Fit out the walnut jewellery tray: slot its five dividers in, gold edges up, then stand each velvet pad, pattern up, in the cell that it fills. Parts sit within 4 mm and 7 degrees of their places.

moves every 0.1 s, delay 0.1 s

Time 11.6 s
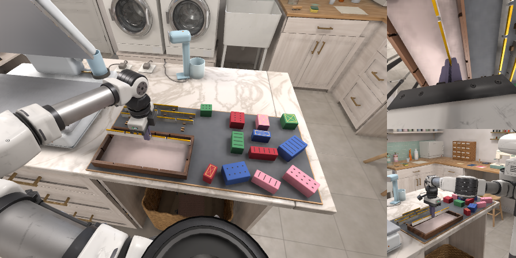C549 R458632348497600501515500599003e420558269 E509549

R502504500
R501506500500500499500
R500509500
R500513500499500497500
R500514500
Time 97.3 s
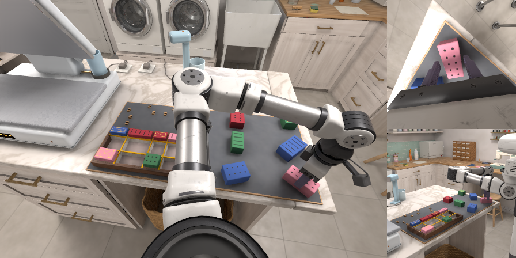C549 R587635310499600500425500433057e500567333 E509549

R500502500500500500460
R500501500500500500460
R500501500500500500490
R500500500500500500490
R500494500500500500490
R500486500
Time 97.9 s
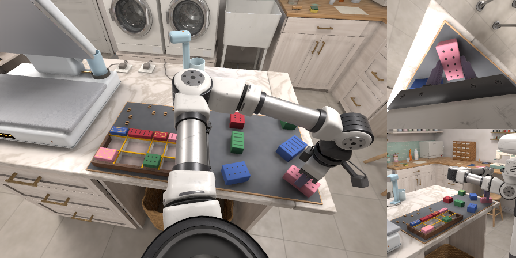C549 R587635310499600500425500433042e500567333 E509549

R499474500
R496466500
R487469502500498500500e484488497
R475478504500496500500
R459490506500494500500
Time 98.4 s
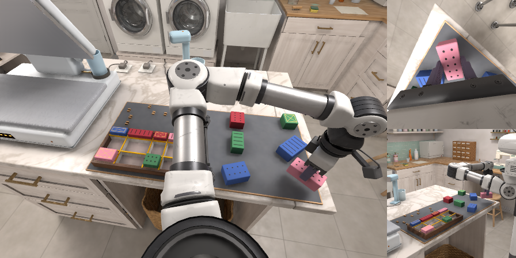C549 R583622311500600500427500432042e493561331 E509549

R446496507500493500500
R437500508499491500500
R434500509499491500500e430505475
R433501509500491501500e430507469
R433501509500491501500e433508462
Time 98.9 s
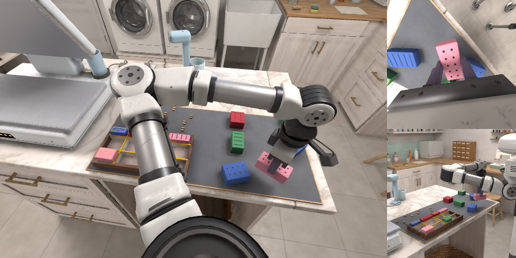C549 R554620314500600500437500422042e460562320 E509549

R433501509500490501500
R433500509500490501500
R433500509500490501500
R433500509500491500500
R433500510500491500500e457512437
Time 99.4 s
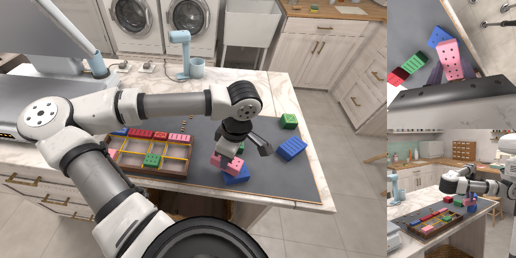C549 R519621319500600500451500413042e429566292 E509549

R433500510500490501500e465514439
R433500510500490501500e473512441
R434500509500491501500e479507443
R433500509500491500500e486506448
R433500509500490500500e490506453
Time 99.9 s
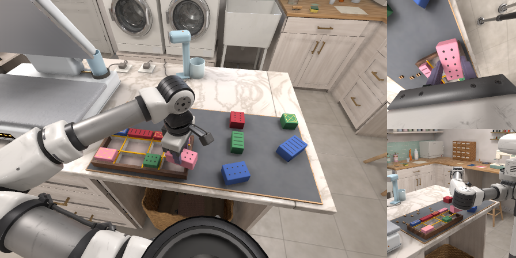C549 R485620323500600500466500406042e416571262 E509549

R433500509500490501500e493505459
R436500509500491501500
R444501508500492501500
R454502507500493501500
R470503504
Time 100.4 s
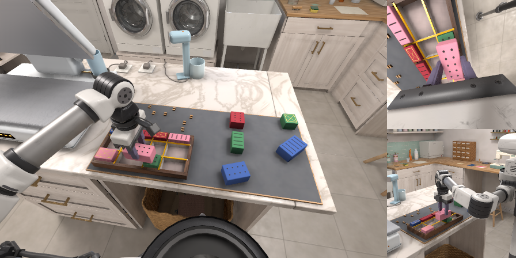C549 R453621327500600500482500402042e414574246 E509549

R484504503500498500500
R494505501
R498504501
hold
hold
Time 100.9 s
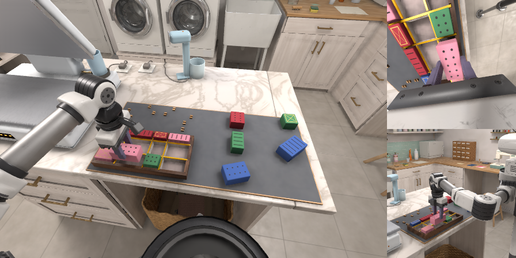C549 R447623328500600499485499401042e414575244 E509549

R501500500
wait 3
R501507500
R501513501500499501500
R501516501
R500516500
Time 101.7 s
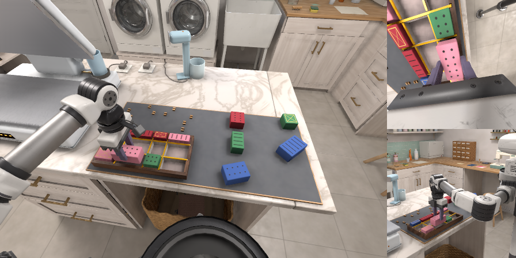C549 R447626328499600499486499401042e414576245 E509549

R500518499
R500518500
R500513501
R500506500500500500510
R500502500
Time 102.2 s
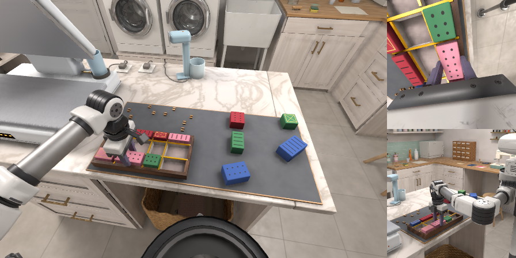C549 R447634328499600499486499401042e414580245 E509549

hold
hold
hold
hold
hold
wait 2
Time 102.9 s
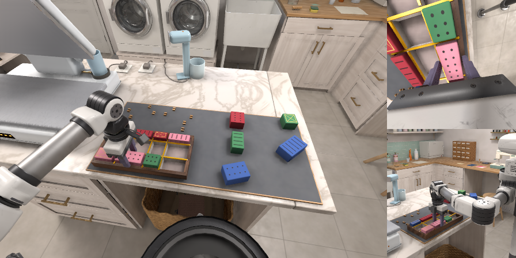C549 R447635328499600499486499401052e414580245 E509549

hold
R500499500
R500493500
R500487500500500500540e500496501
R503482500500501500540
R509481500500501500540
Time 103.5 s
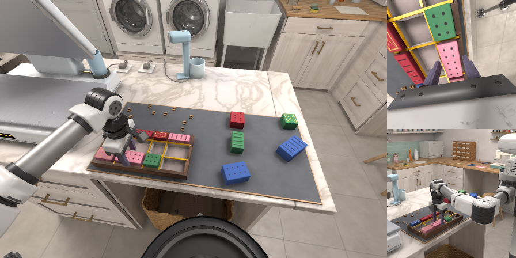C549 R448630328499600499485499401052e414578245 E509549

R521486502500503500540
R535494503500506500540
R550499505500509500527
R560501505500510500500e505501540
R565501506500511500500
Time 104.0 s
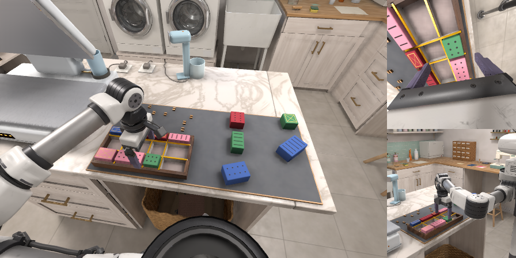C549 R467626330499600500474500403106e415575257 E509549

R566500506500511499500
R566500506500511499500
R566500506500511499500
R566500506500511500500
R566500506500511500500e534497559
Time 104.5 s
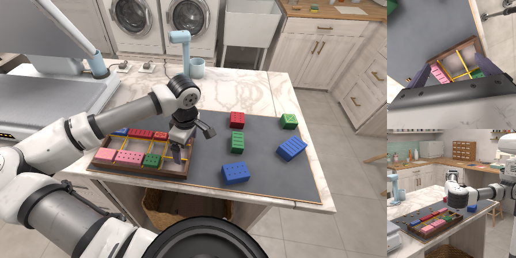C549 R501626333499600500456499410106e425573286 E509549

R566500506500511500500e540500558
R566500506500511499500
R566500506500511499500
R567500506500511499500
R567500506500511500500
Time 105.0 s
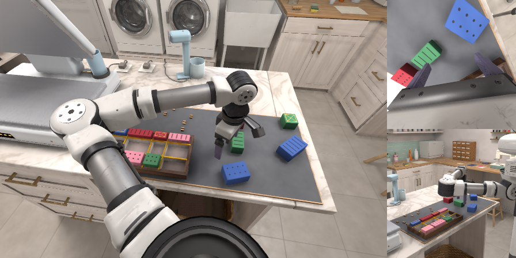C549 R536626337499600500439499421106e449571314 E509549

R566500506500511500500e558501537
R566499506500511499500
R566500506500510499500
R566500506501511499500
R564500506501511499500
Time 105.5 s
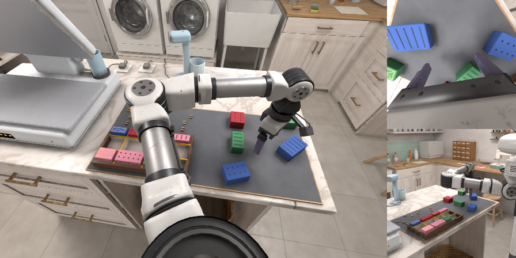C549 R570626340499600499425499434106e481571330 E509549

R556502506501509499500
R544505505500507500500
R528507504500505500500
R515506502
R506504502501501499500
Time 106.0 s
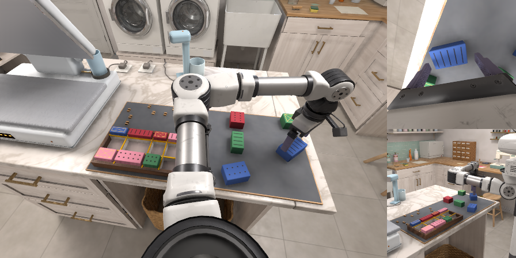C549 R590629342498600500418498443106e501572333 E509549

R501502501
hold
hold
hold
R500506500
R500511500
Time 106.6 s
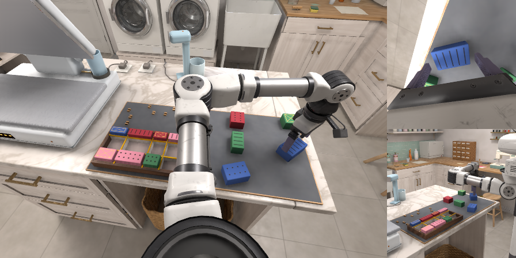C549 R590629342499600500417499444106e501572333 E509549

R500515500
R500514500500501500474
R500510500e498508500
R500505500500500500460e498506500
R500502500500500500460
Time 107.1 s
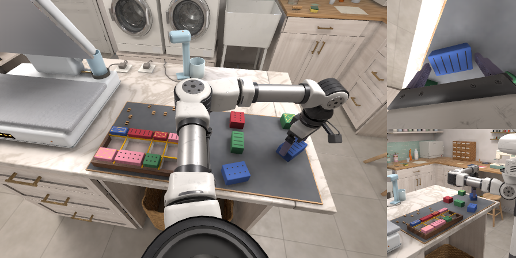C549 R590635342499600500417499444106e501575333 E509549

R500500500500500500460
R500501500500500500460
R500500500500500500490
R500494500500500500490
R500486500500500500490
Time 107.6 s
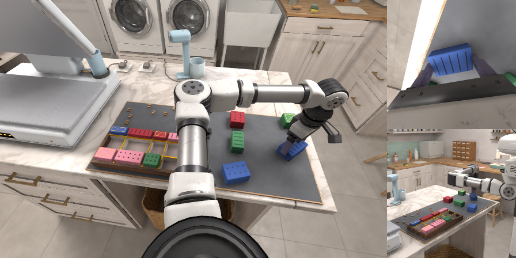C549 R590634342499600500417499444091e501575333 E509549

R499474500
R496466500
R486469500500502500500
R474478500500504500500
R458489500500506500500
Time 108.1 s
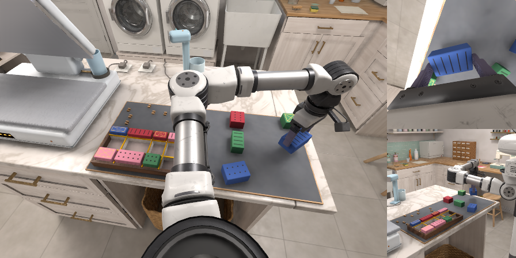C549 R585621342499600500416500447091e495568333 E509549

R445496501500508500500
R437500501500510500500e441507487
R434500501499510500500
R433500500499510501500
R432500500500510501500
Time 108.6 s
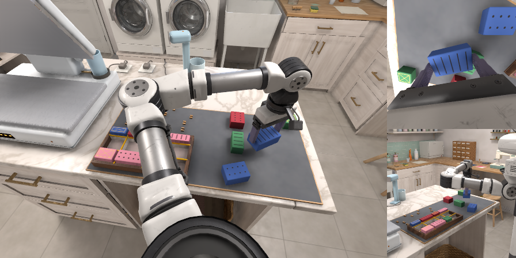C549 R553620342500600500408500461091e465570324 E509549

R432500500500510501500
R432501501500510500500
R432501501499510500500
R433500501500510500500e452510455
R433499501500510501500e459510455
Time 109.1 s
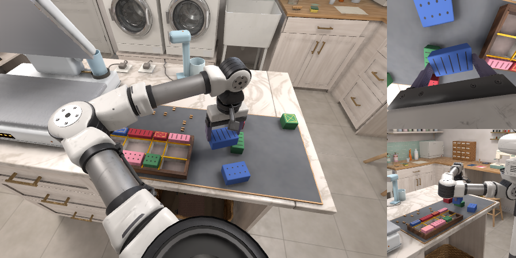C549 R518621342500600500402500478091e437574304 E509549

R433500500500510501500e464505453
R433501500500510501500e467489449
R432500501500510501500e471489449
R432499501500510501500e477497453
R433500501500510500500e481504455
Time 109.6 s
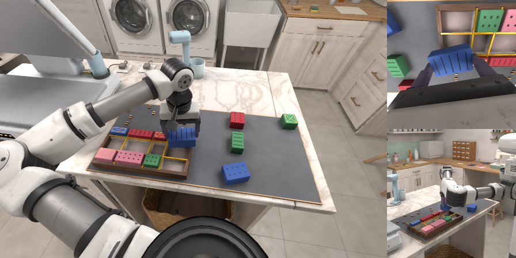C549 R484621342499600500400499496091e421574278 E509549

R433500501500511500500e485504458
R435500500500510500500e489506464
R443500500500509501500
R454501500500507501500
R470504500500505501500
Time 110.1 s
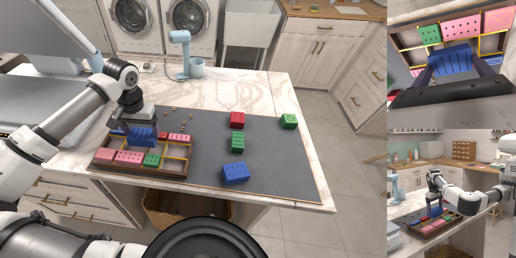C549 R453621342500600500401500513091e416575261 E509549

R484505501
R494504501
R498503500
hold
R500501500
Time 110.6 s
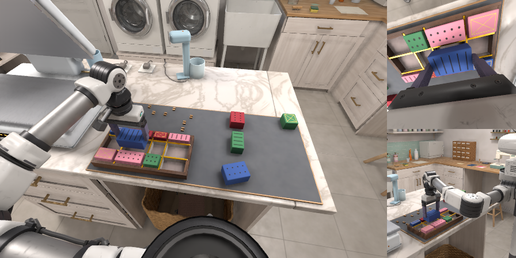C549 R449623342499600500401499515091e415576259 E509549

hold
hold
R501506501
R501513501
R501517501
R500517500
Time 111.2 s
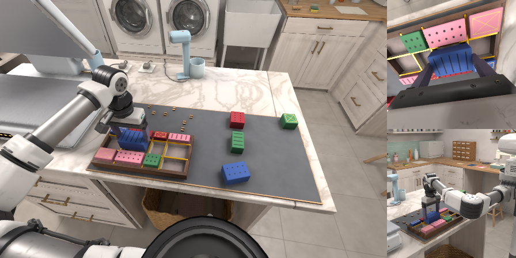C549 R449627342499600500401499515091e415578259 E509549

R500517500
R500517500
R500513500
R500507500500500500510
R500502500
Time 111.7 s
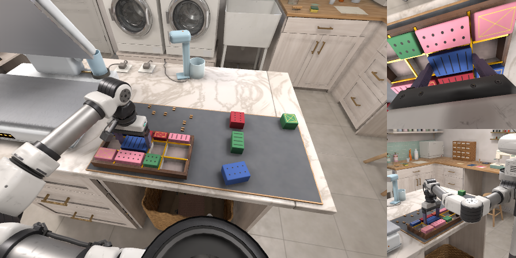C549 R449634342499600500401499515091e415582259 E509549

hold
hold
hold
hold
R500499500
R500493500
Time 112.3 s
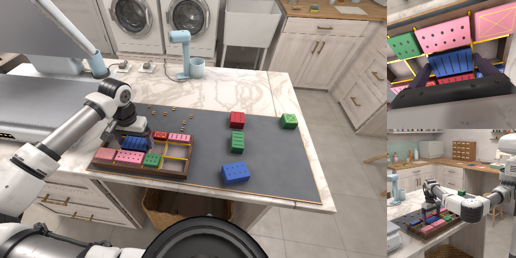C549 R449634342499600500401499515101e415582259 E509549

R501487500500500500460
R504481500500500500460
R510481500500500500460
R523487501
R538495502500500500470
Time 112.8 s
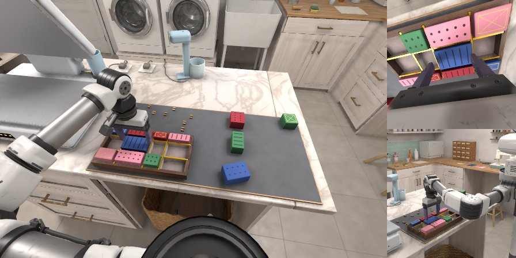C549 R453627342499600500401499514072e416578261 E509549

R553499504e507500529
R563500504e511502538
R568500504
R569500503
R568500504
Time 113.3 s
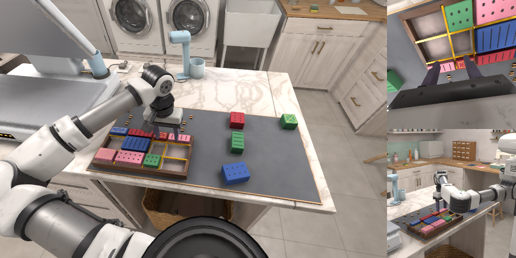C549 R485627344499600500401499514057e422577281 E509549

R568500504
R568500504
R568500503e539499550
R568500504
R567500504
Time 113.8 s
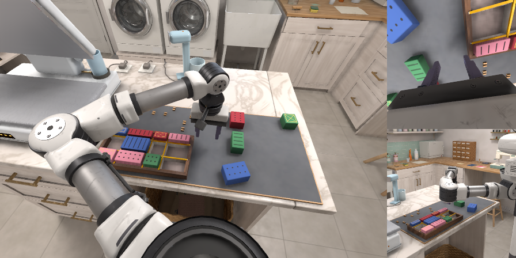C549 R520626347499600500401499514057e440574307 E509549

R559502503
R548505502500501499500
R531506502
R516507501
R506505500
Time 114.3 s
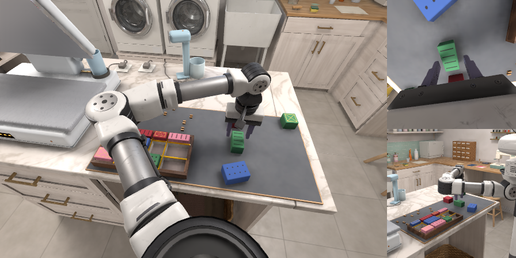C549 R541628348499600500401499515057e456574319 E509549

hold
hold
hold
R501506500500499500500
R501511500
R501515500
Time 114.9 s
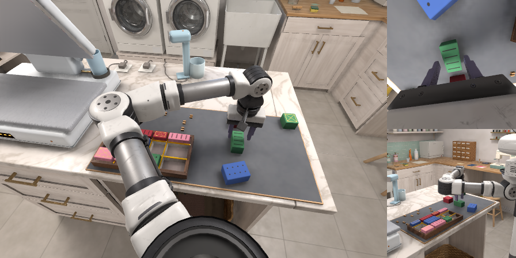C549 R542631348499600500401499514057e456575320 E509549

R500514500500500500474
R500511500
R500506500500500500460
R500502500500500500460
R500500500500500500460
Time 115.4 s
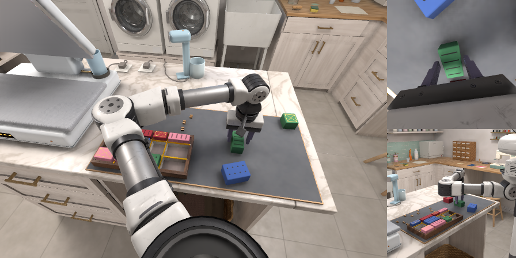C549 R542635348499600500401499514046e456577320 E509549

R500500500500500500460
R500499500500500500490
R500494500500500500490
R500487500500500500490
R499477500e501490500
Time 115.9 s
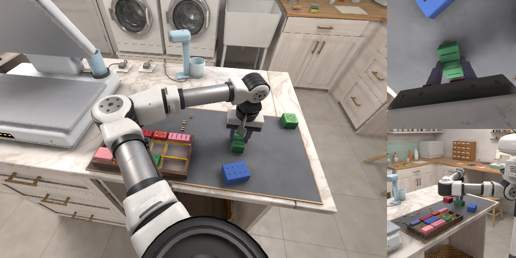C549 R542633348499600500401499514042e456576320 E509549

R497468499500502500500e500487499
R490469495500508500500e491489494
R480476491500515500500
R467487486500525500500
R456495482500534500500
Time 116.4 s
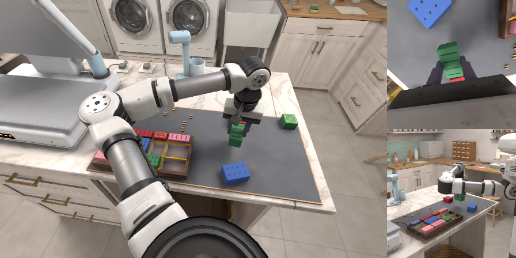C549 R534621345499600501406499535042e450572315 E509549

R448499478500540500500
R444500477500543501500
R443501476500544501500e456496447
R443501476499544501500e459496443
R444500476499544501500e464502441
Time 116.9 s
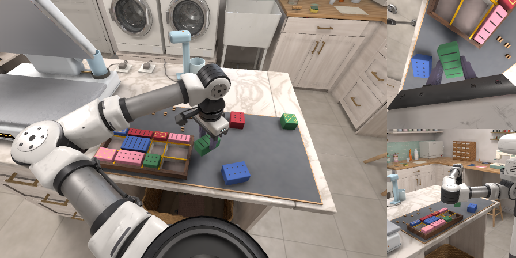C549 R506621333500600501455499589042e427574290 E509549

R447500477499543500500e469496438
R454501480500536500500e477494443
R463501484500528501500e485502457
R477503490500519501500e492507474
R488504496500511501500
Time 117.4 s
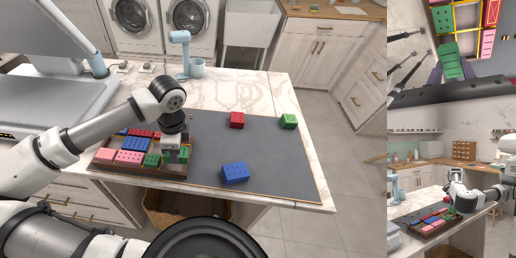C549 R485622323500600501513499599042e417575265 E509549

R495505498
R498503500
R500502500
hold
hold
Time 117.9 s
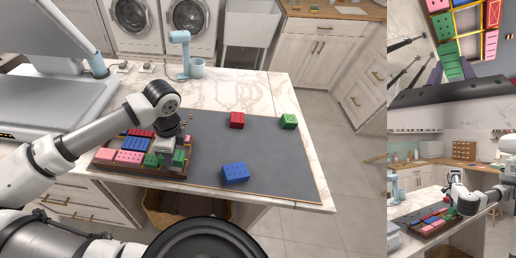C549 R484623323499600501515499599042e416575264 E509549

R500507500
R500513500499500499500
R500517500
R500518500500500500500
R500519500
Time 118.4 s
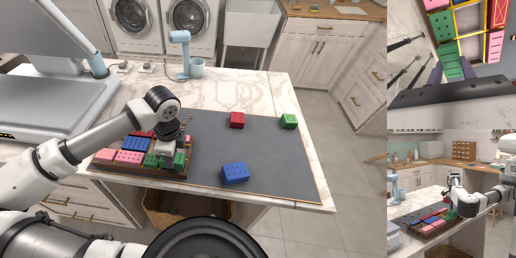C549 R484629323500600500515500599042e416579263 E509549

R500518500
R500513500
R500507500500500500510
hold
hold
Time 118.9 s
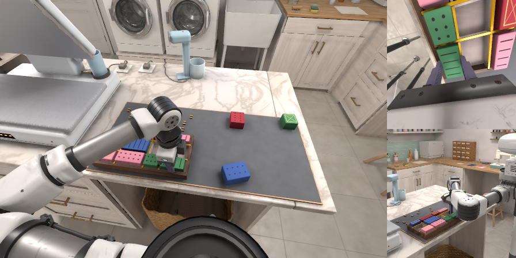C549 R484635323500600500515500599042e416581263 E509549

hold
hold
hold
R500499500
R500495500
R500489500500500500540
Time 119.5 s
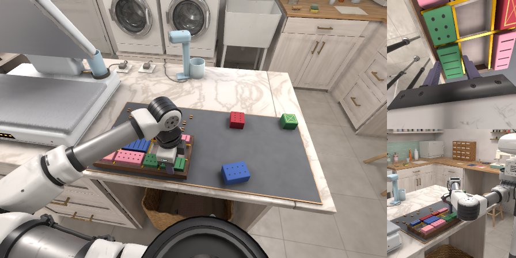C549 R484635323500600500515500599052e416581263 E509549

R501482499500501500500
R504479499500503500500
R513485498500509500500
R525493497500516500500
R539498496500526500500
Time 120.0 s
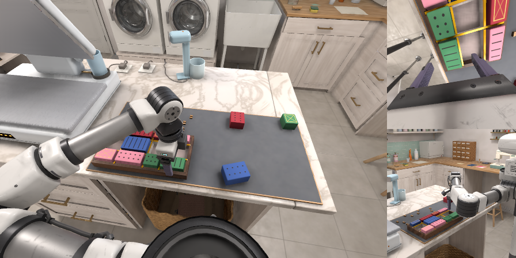C549 R487627322500600500523500597092e417577268 E509549

R550500494500533500500e517504547
R557500493500538500500e525503556
R560500492500541500500
R561500492500541499500
R559501492500539499500
